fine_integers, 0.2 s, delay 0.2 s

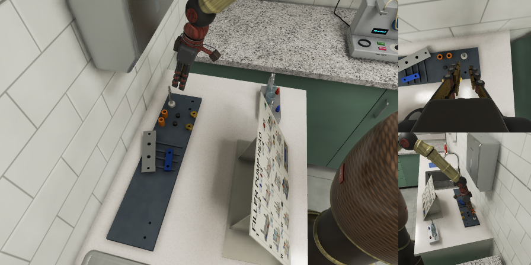R 776 -143 155, 28 0 -96, 2 -100 0, 22. Base. Camera 480 479 779, 21 -56 -81, -94 -33 -1
77573,-14325,15485,-31092,-379,-4391,2202,0,0,0

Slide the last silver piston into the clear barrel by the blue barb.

78802,-13969,13716,-31019,-639,-4662,2200,-3,-5,0
